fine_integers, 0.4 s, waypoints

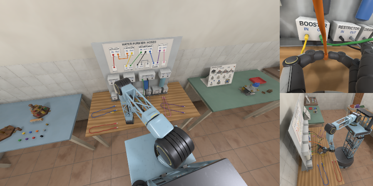R 710 81 861, 93 -32 -19, -30 -95 9, 8, tips 0 -17 157, 30 105 172, 0 14 159, -30 102 173. Base. Head -16 50. Camera 14 183 1890, 62 -18 -77, -28 -96 0
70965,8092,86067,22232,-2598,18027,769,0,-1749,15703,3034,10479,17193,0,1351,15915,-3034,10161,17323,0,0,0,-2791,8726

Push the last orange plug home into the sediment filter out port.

67013,9343,87159,22188,-2627,18034,0,0,-166,14781,3034,9936,17420,0,-1320,14101,-3034,9490,17621,18,0,2,-2784,8724
